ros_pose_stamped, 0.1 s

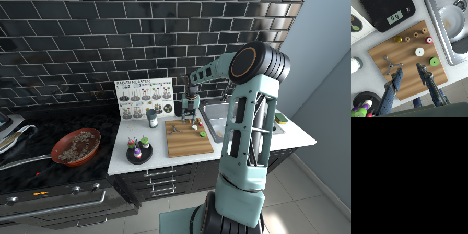R 562 -43 120, 0 1 -100, -20 -98 -1, 48. Base. Camera 3 123 670, 74 -11 -67, -14 -99 0
pose: {position: {x: 0.5621, y: -0.0431, z: 0.1196}, orientation: {x: -0.995, y: 0.101, z: 0.002, w: 0.003}}
gripper: {position: 0.0476}
base: {forward: 0.0000, left: 0.0000, turn_left: 0.000}

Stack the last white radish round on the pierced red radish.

pose: {position: {x: 0.5766, y: -0.0881, z: 0.0997}, orientation: {x: -0.996, y: 0.090, z: -0.003, w: 0.003}}
base: {forward: -0.0001, left: -0.0001, turn_left: 0.000}
